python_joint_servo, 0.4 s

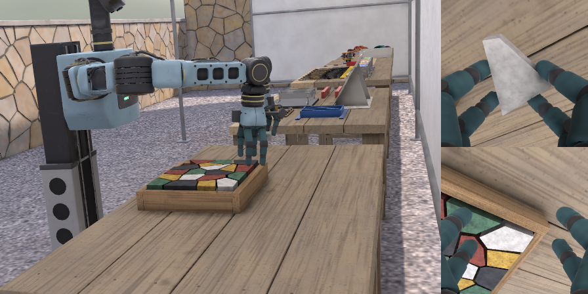R joints 97 47 -100 82 -82 90 -75, 529 -269 134, -8 0 -100, 32 -95 -2, 79, tips 19 -48 131, 19 48 131, -19 48 131, -19 -48 131. L joints 78 35 -77 88 79 -94 -77, 530 148 114, 4 -1 -100, 62 78 2, 40, tips 19 27 131, 19 -28 131, -19 -22 131, -19 21 131. Torso joints 684. Base. Camera 694 -1665 464, -17 96 -21, 98 16 -7
right.servo_j([1.692, 0.815, -1.738, 1.426, -1.435, 1.574, -1.301])
right.gripper.move(0.079)
right.move_thumb(0.019, -0.048, 0.131)
right.move_index(0.019, 0.048, 0.131)
right.move_middle(-0.019, 0.048, 0.131)
right.move_ring(-0.019, -0.048, 0.131)
left.servo_j([1.368, 0.608, -1.344, 1.533, 1.373, -1.638, -1.345])
left.gripper.move(0.040)
left.move_thumb(0.019, 0.027, 0.131)
left.move_index(0.019, -0.028, 0.131)
left.move_middle(-0.019, -0.022, 0.131)
left.move_ring(-0.019, 0.021, 0.131)
torso.move(0.684)
base.move(0.000, 0.000, 0.000)

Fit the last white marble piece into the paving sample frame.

right.servo_j([1.709, 0.769, -1.729, 1.363, -1.452, 1.545, -0.732])
right.gripper.move(0.080)
right.move_middle(-0.019, 0.049, 0.131)
right.move_ring(-0.019, -0.048, 0.132)
left.servo_j([1.342, 0.607, -1.375, 1.909, 1.352, -1.613, -1.435])
left.gripper.move(0.024)
left.move_thumb(0.019, 0.020, 0.129)
left.move_index(0.019, -0.019, 0.129)
left.move_middle(-0.019, -0.012, 0.128)
left.move_ring(-0.019, 0.012, 0.128)
